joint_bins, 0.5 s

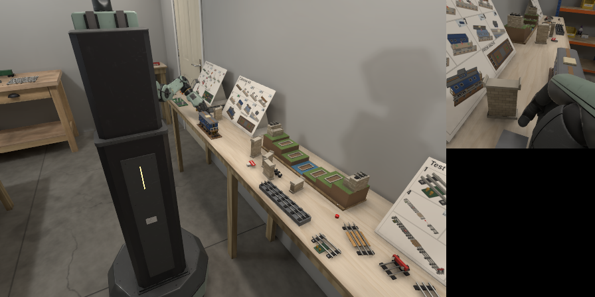R joints 37 51 41 -45 -106 148, 493 -543 52, -1 -50 -87, -100 3 0, 32, tips 19 21 148, 20 91 150, 8 53 90, -13 48 80. Torso joints 634. Base. Camera -1053 45 692, 79 -36 -50, -42 -91 -1

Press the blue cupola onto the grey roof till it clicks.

131 135 97 132 146 144 53 128 133 128 128 122 128 128 128 128 128 128 128 128 128 128 128
